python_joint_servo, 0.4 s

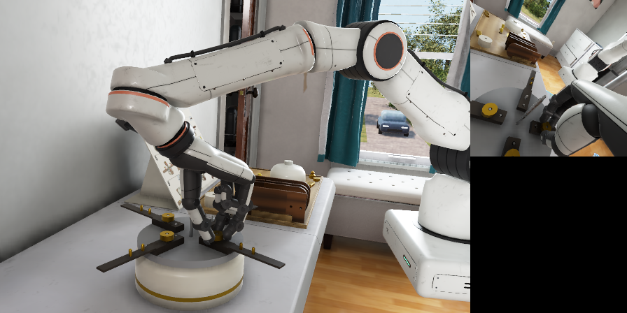R joints -29 50 57 -70 149 105, 573 224 126, -7 -5 -100, -74 -67 8, 12, tips 16 50 175, 34 82 177, 8 85 177, -14 58 81, -31 59 73. Torso joints 417. Base. Camera 479 927 432, 9 -97 -23, -99 -10 5
arm.servo_j([-0.506, 0.876, 1.000, -1.218, 2.598, 1.838])
arm.gripper.move(0.012)
arm.move_thumb(0.016, 0.050, 0.175)
arm.move_index(0.034, 0.082, 0.177)
arm.move_middle(0.008, 0.085, 0.177)
arm.move_ring(-0.014, 0.058, 0.081)
arm.move_little(-0.031, 0.059, 0.073)
torso.move(0.417)
base.move(0.000, 0.000, 0.000)

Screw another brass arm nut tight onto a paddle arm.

arm.servo_j([-0.492, 0.883, 0.984, -1.201, 2.624, 1.863])
arm.gripper.move(0.001)
arm.move_thumb(0.028, 0.073, 0.168)
arm.move_index(0.031, 0.072, 0.174)
arm.move_middle(0.008, 0.073, 0.172)
arm.move_ring(-0.015, 0.061, 0.079)
arm.move_little(-0.030, 0.059, 0.072)
